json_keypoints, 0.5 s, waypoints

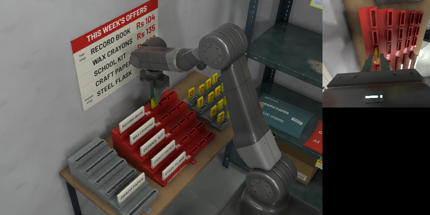R 601 -88 178, 0 0 -100, -100 1 0, 22. Base. Camera -133 760 1129, 48 -58 -67, -77 -64 0
{"arm": {"points": [601.4, -87.9, 298.3, 622.2, -87.9, 178.2, 580.4, -87.6, 178.3]}, "base": [0.0, 0.0, 0.000]}

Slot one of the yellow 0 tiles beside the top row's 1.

{"arm": {"points": [588.4, -158.7, 333.0, 609.1, -159.0, 212.9, 567.3, -157.8, 213.0]}, "base": [0.0, 0.2, 0.000]}
